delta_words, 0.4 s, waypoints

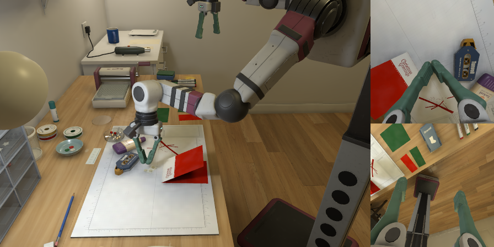R 93 262 1181, 0 100 0, 69 0 72, 100. L -120 532 691, -4 98 -21, -98 0 20, 0. Camera 585, 0 51 86, 100 0 0

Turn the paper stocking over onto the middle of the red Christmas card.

R right 0 L down 13 away 5 tipaway 6 tipright 1 open 1
